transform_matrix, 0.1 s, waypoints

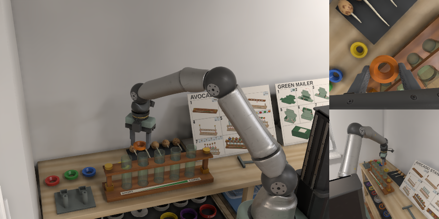R 396 -425 153, 0 0 -100, -77 64 0, 54. Base. Camera 765 865 985, -30 -84 -45, -95 33 3
matrix: -0.641 -0.768 -0.001 0.396 -0.768 0.641 -0.002 -0.425 0.002 -0.001 -1.000 0.153; gripper: 0.054
base: 0.000 0.000 0.000

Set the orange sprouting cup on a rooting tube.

matrix: -0.640 -0.768 -0.002 0.314 -0.768 0.640 -0.011 -0.386 0.010 -0.006 -1.000 0.193; gripper: 0.046
